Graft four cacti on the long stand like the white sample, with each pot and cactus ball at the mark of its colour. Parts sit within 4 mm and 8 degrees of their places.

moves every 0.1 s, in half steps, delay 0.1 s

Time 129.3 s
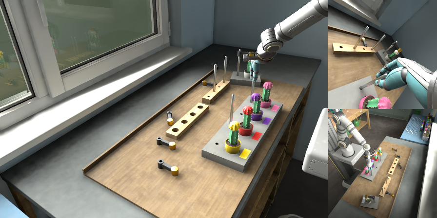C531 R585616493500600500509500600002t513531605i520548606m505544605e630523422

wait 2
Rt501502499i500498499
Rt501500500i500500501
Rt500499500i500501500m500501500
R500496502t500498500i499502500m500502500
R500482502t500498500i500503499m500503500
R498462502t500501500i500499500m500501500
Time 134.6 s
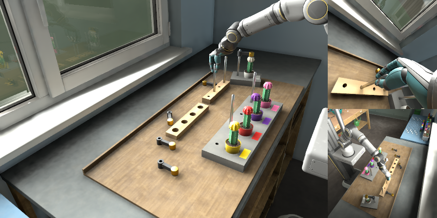C531 R551618523500600500458500591002t513532605i520546606m506548605e611540446

R499434486t500505498
R497422466
R490430431
R486448399m500498499
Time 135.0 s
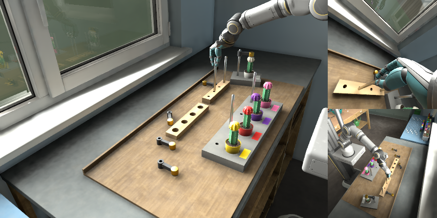C531 R550608520500600500458500591002t513532604i520546606m505547605e613536443

R484468377t501504499
R482480371
R482486369500500500500i500498499
R482492367
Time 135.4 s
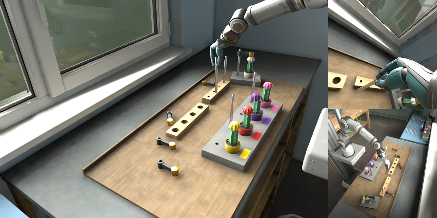C531 R548602500500600500458500591002t513531604i520546606m505547605e617529431

R482494367
R482496367t500505499
R482496367
R482498367
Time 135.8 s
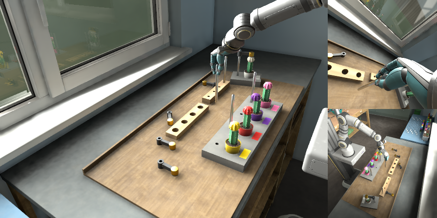C531 R545602477500600500458499591002t513532604i521546605m505547605e622525421

R480500367
R480502367
R482504369
R482506369
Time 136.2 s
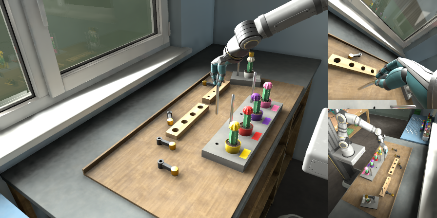C531 R542602455500600500458500591002t513532605i521546605m505548605e625523416

R484508377
R484510387
R487514407
R489516425
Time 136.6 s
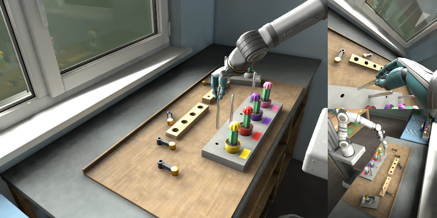C531 R539603434500600500458500591002t513532605i521546605m505548605e624523413

R492518451
R496518472
R500520490
R500518498
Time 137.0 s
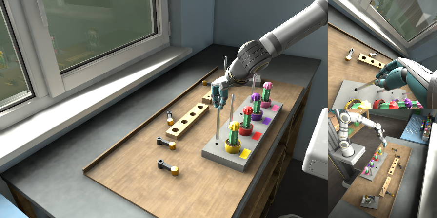C531 R538606426500600500458500591002t513532605i521546605m505548605e622524410

R500514500
R500510502
R500506502
hold
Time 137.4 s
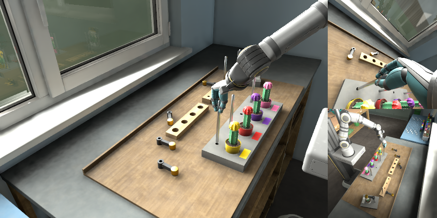C531 R538609425500600500458500591002t513532605i521546605m505548605e620525410

hold
hold
hold
hold
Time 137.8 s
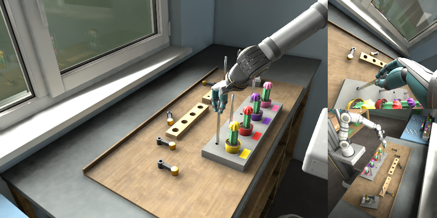C531 R538609425500600500458500591002t513532605i521546605m505548605e620525410

R501498504
hold
hold
R501502504
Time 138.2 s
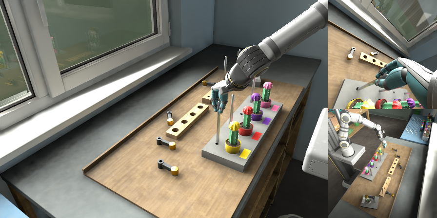C531 R538609426500600500458500591002t513532605i521546605m505548605e620525410

R499506504
R498508502
R498506502
R500504502
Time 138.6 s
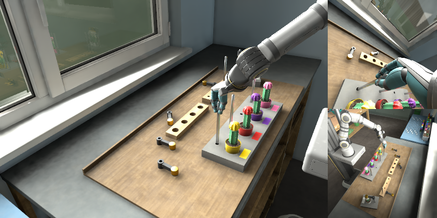C531 R537610426500600500458500591002t513532605i521546605m505548605e620525410

R500502502
R500502502
R500502502
R500504502
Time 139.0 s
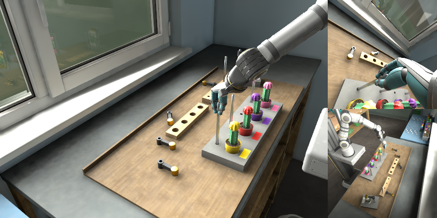C531 R537611426500600500458500591002t513532605i521546605m505548605e619525410

hold
hold
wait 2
R502504502
R502508502
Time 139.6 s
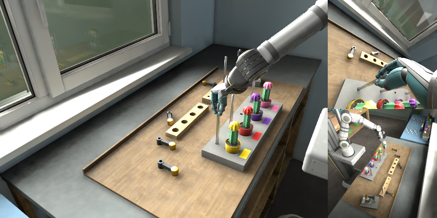C531 R537612426500600500458500591002t513532605i521546605m505548605e619526410

R502516502
R502522502
R502524502
R500520502
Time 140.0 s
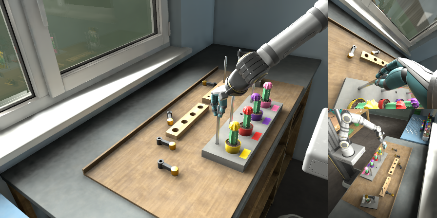C531 R538614426500600500458500591002t513532605i521546605m505548605e618526410

hold
hold
R500502502
hold
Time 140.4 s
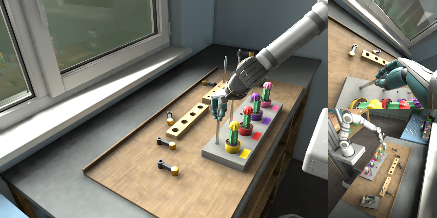C531 R538616426500600500458500591002t513532605i521546605m505547605e617526410

hold
Rt500502500i499499500m500499500
R500500502t500499500i500501500m500500501
Rm500501500
R500496502t500498500i500502500m500502500
R500480502t500498500i500502500m500503500
R498460502t500501500i500499500m500500499
R489436504500498500500t500496500i500505500m500505500
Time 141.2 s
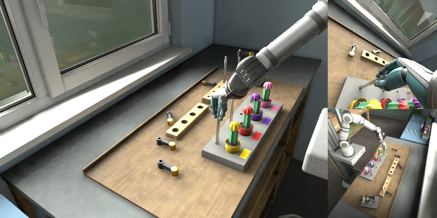C531 R538615426500600500458500591007t513529605i520548606m505550606e617526410

R473426507502492498500t500490500i500511500m500510500
R438444514503482495500t500485500i499513500m500515500
R404476521504474491500t500482500i500517500m500517500
R381510526506470489500t500481500i500519500m500518500
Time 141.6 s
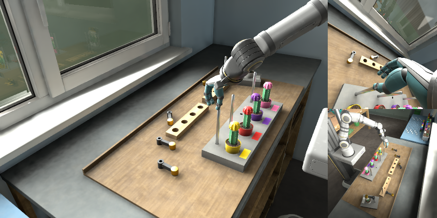C531 R532605427502600501453500588028t513519605i520559606m505561605e619526410

R373530527508468488500t500481500i500520500m500518500
R375548527508466490500t500482499i500519499m500518500
R381562526509464492500t500485498i500515499m500514500
R394580523509464492500
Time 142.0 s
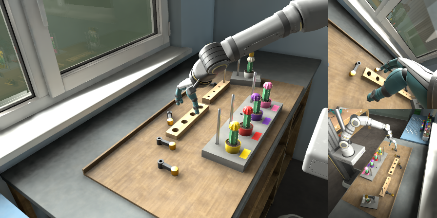C531 R511609431508599506437500578074t513496605i520583606m505584606e602535412

R408594520509466494500
R431604514509468494500
R453604509507470495500
R475588505507476496500
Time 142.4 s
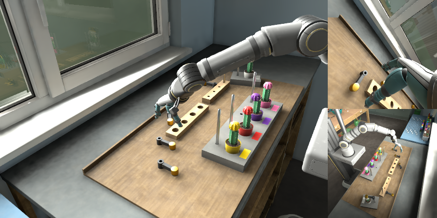C531 R496625434511598513424500564080t513490603i520588605m505589606e588551414

R488566502505482497500t500499500
R496538501
hold
R500506502
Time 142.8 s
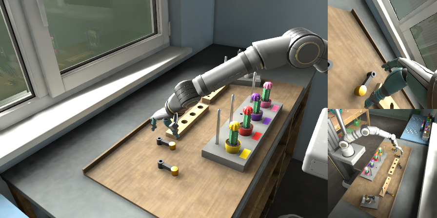C531 R494635434512598517418500557080t513489603i520588605m505589606e584558414

hold
hold
hold
hold
hold
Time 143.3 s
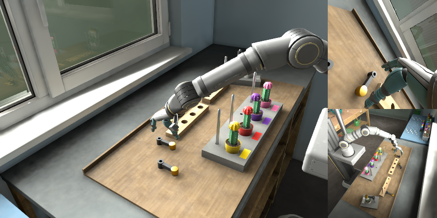C531 R494636434512598517417500556080t513489603i520588605m505589606e584559414

R502514500t500501501i500501500
R502530500
R502544498
R500548500498498500500t500506501i500497501m500498500
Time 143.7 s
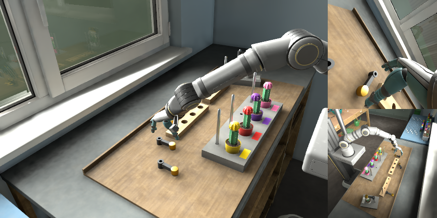C531 R494638434512598517418500557080t513491604i520588605m505589606e584560414

R500540500t500509501i500494501m500492500
R500530502m500489500
Rt500504501i500496500
Ri500499500m500501500
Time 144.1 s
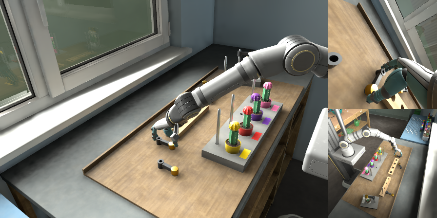C531 R494645434512598517417500556073t513497604i520583606m505583606e582563413

R502502502t500510501i499498501m501499500
Rt500519501i499494501m501494500
Rt500524500i499490502m500489500
Rt501521500i499489502
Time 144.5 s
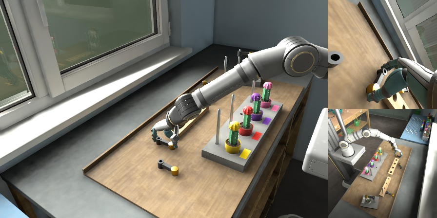C531 R494646434512598517417500556071t513499605i520583606m505583606e582564413

R500500502m501488500
R500498502
R500488502i498489501
R502472500
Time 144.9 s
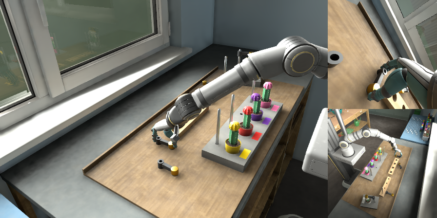C531 R494646434511598517417500556069t513501605i521582606m504582606e582564413

R505446497
R512424489
R522404477500502500500
R536396466e544422493
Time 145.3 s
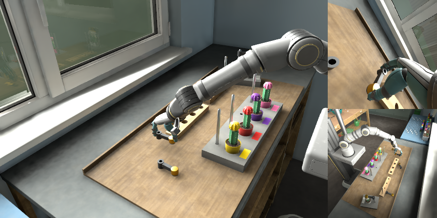C531 R495637433511598517417500556068t513501605i521581606m504582606e584559413

R552396455
R566402450
R580410451
R589418454
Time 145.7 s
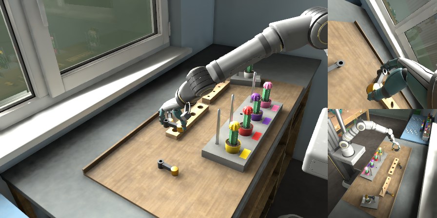C531 R503620425511598517418500557068t513501605i521581606m504582606e592545411

R598426462
R606434471
R613440482500502498500
R616446491
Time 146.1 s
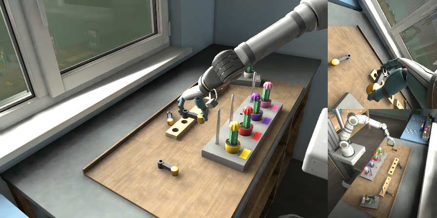C531 R520608419511598517417499556068t513501605i521581606m504582606e607532409

R613456504
R605468514
R583484518
R559496519
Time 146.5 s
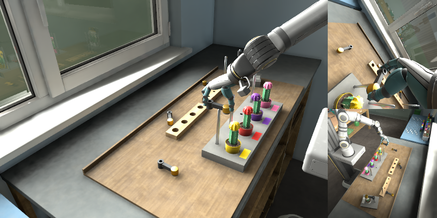C531 R538601420511598517418500557068t513501605i521581606m504582606e625523411

R533502512
hold
R505500503
hold
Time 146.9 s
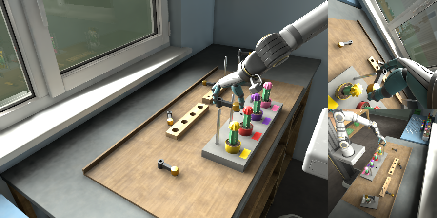C531 R544601421512598517418500557068t513501605i521581606m504582606e632522411

Ri496490502m502489500
hold
R500500502498502502500
R502504500496502503500
R502508498495504505500
R502510498496502503500
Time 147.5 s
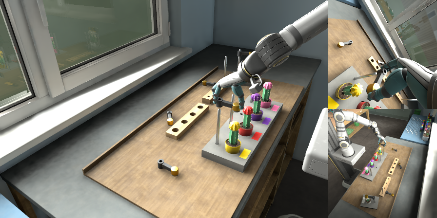C531 R544602421511598516418500558069t513501605i520582606m504582606e632522412

R500512500
R500512502
R500512502
R500512502
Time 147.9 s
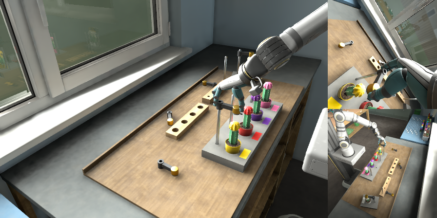C531 R544604421510598515419500558069t513501605i520582606m504582606e631522411

R500512502
R500514502
R500514502
R498514502
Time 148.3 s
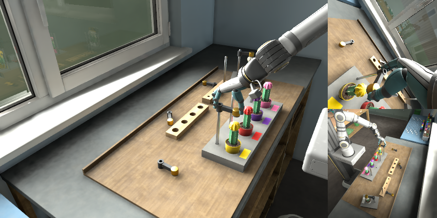C531 R544606421510598515419500558069t513501605i520582606m504582606e630522411

R498514502
R500514502
R500514502t499520500i497489501m503488500
R500514502
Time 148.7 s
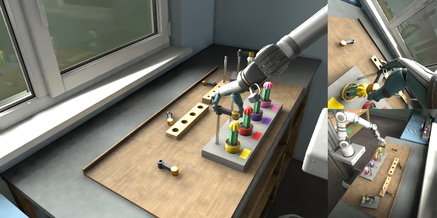C531 R544608421510598515419500558069t513501605i520582606m504582606e629522411

R500514502
R500512502
R500512502
R500508502
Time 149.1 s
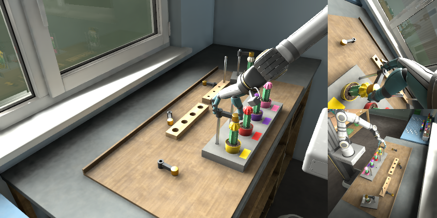C531 R544611421510598515419500558069t512500605i520581606m505583606e628523411

hold
hold
Rt502521500i497491501
hold
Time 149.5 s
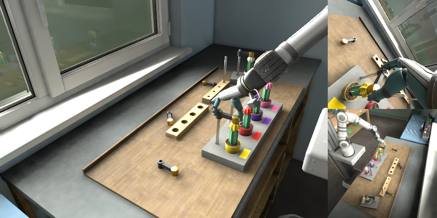C531 R544612421510598515419500558069t512500605i520581606m505583606e627523411

hold
hold
Rt501513501i498494501m501492500
R500498502t500503500i500499500m500498500
Rt500499500i500501500m500501500
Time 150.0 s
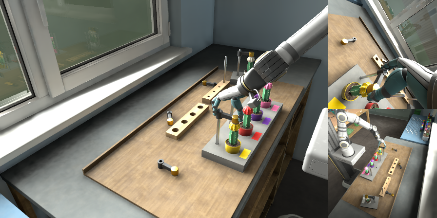C531 R544612421510598515419500558069t513500605i520581606m505583606e627523411

Rt500499500i500501500m500502500
R500496502t500499500i499501500m501502500
R500492502t500498500i499502499m500502500
R500478502t500496500i500503499m500503500
